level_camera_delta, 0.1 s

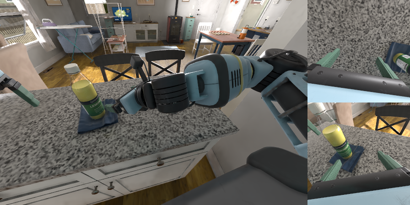R -110 237 277, -70 50 51, 58 -2 81, 110. L -438 224 218, -3 99 10, 95 0 31, 110. Camera 1253, 0 69 73, 100 0 0

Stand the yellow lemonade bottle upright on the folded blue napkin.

R539512521493488491500
